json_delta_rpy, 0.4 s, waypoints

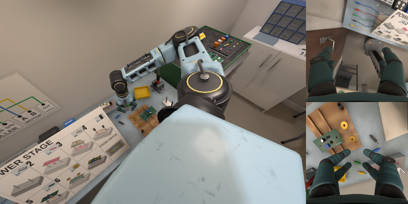R 392 -294 919, 1 -1 -100, 67 74 0, 28, tips 19 -22 131, 19 22 131, -19 22 131, -19 -22 131. L 412 410 1269, 0 0 -100, 0 -100 0, 112, tips 19 66 131, 19 -66 131, -19 -66 131, -19 66 131. Base. Head -60 56. Camera 89 -61 1496, 28 -49 -83, -86 -50 0

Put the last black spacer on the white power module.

{"right": {"position": {"x": -64.9, "y": 31.1, "z": -0.4}, "rotation": {"roll": 0.5, "pitch": 0.3, "yaw": 36.2}, "grip": 0.26, "index": {"index_x": 0.0, "index_y": 0.1, "index_z": 0.0}, "middle": {"middle_x": 0.0, "middle_y": -0.8, "middle_z": 0.5}, "ring": {"ring_x": 0.0, "ring_y": -0.1, "ring_z": -0.1}}, "left": {"position": {"x": 0.0, "y": -0.3, "z": 0.1}, "rotation": {"roll": 0.1, "pitch": -0.1, "yaw": 0.0}}, "base": {"forward": 0.1, "left": 0.3, "turn_left": 0.0}}
